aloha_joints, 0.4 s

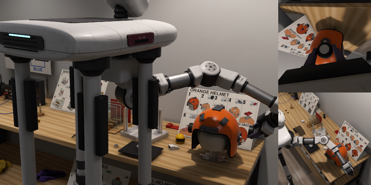R joints 29 103 123 64 87 110 -11, 679 -378 191, 32 68 -66, -86 -9 -50, 50. Torso joints 677. Base. Camera -809 -756 752, 80 54 -26, 57 -82 2
[0.498, 1.797, 2.144, 1.118, 1.517, 1.918, -0.183, 0.46, 0.677, 0.000, 0.000, 0.000]

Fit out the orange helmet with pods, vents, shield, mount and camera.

[0.472, 1.745, 2.175, 1.104, 1.556, 1.860, -0.175, 0.37, 0.677, 0.000, 0.000, -0.001]
